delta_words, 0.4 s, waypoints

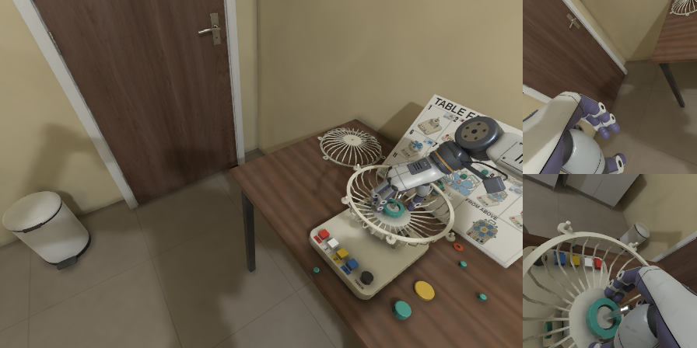R 329 497 405, 0 100 1, -100 0 3, 62, tips 15 8 124, 24 85 126, 6 85 126, -10 41 66, -22 39 60. L -403 211 223, 0 100 0, -18 0 -98, 26, tips 15 -26 124, 24 -67 126, 6 -67 125, -10 -40 66, -22 -39 59. Base. Head 10 44. Camera 637, 0 69 72, 100 0 0

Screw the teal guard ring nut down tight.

R left 1 down 1 ccw 40 close 10t500504500i500495500m500495500l500500500 L right 0 tipaway 0 open 1t500500500m500500500r500500500l501500499 B500500500
